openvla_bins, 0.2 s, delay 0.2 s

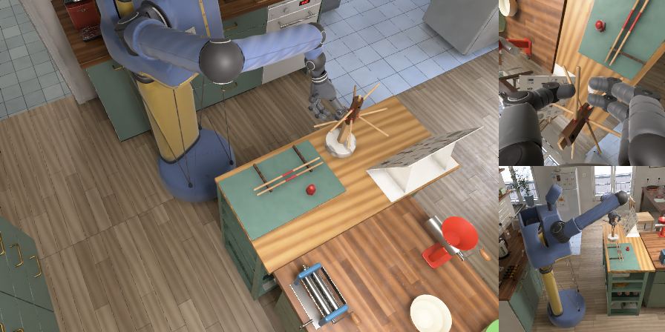R 326 -194 1509, 34 72 61, -67 -28 69, 19, tips 0 -22 158, 15 20 160, -15 20 160. Base. Camera 2419, 3 -50 -86

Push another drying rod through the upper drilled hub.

96 149 137 130 132 137 31 128 128 128 128 128 128 128 128 128 128 128 128
